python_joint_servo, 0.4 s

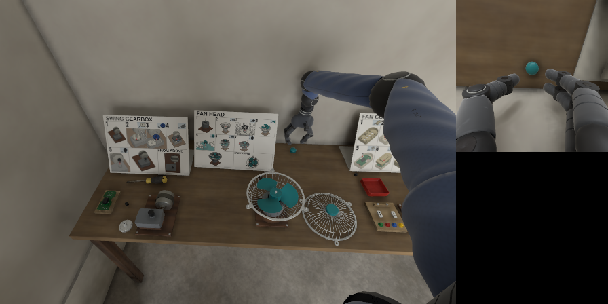R joints 81 39 -110 44 -66 15 25, 930 -599 81, 1 3 -100, 29 96 3, 48, tips 0 -36 176, 15 35 178, -15 35 178. Torso joints 893. Base. Camera 139 -28 891, 69 -16 -71, -23 -97 0
arm.servo_j([1.422, 0.685, -1.928, 0.761, -1.152, 0.260, 0.441])
arm.gripper.move(0.048)
arm.move_thumb(0.000, -0.036, 0.176)
arm.move_index(0.015, 0.035, 0.178)
arm.move_middle(-0.015, 0.035, 0.178)
torso.move(0.893)
base.move(0.000, 0.000, 0.000)

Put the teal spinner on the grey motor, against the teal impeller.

arm.servo_j([1.376, 0.680, -1.916, 0.744, -1.116, 0.261, 0.437])
arm.move_thumb(0.000, -0.036, 0.177)
arm.move_index(0.015, 0.035, 0.179)
